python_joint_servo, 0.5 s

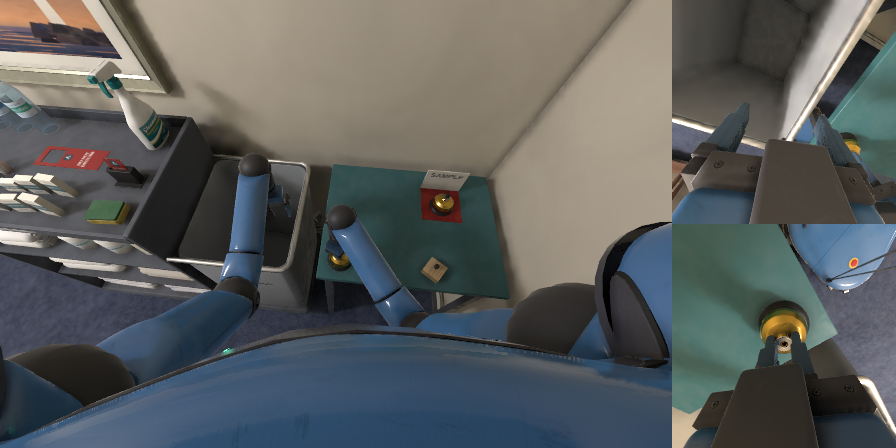R joints -25 3 98 0 -100 153, 421 -59 862, 0 0 -100, -78 62 0, 22. L joints -9 21 85 0 -106 9, 554 144 928, 0 0 -100, 0 -100 0, 94. Torso joints 761. Base. Camera 95 -7 1668, 47 -5 -88, -12 -99 0
right.servo_j([-0.433, 0.050, 1.704, -0.003, -1.751, 2.673])
right.gripper.move(0.022)
left.servo_j([-0.150, 0.365, 1.487, 0.000, -1.851, 0.150])
left.gripper.move(0.094)
torso.move(0.761)
base.move(0.000, 0.000, 0.000)

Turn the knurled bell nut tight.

right.servo_j([-0.432, 0.046, 1.704, -0.001, -1.745, 2.754])
right.gripper.move(0.033)
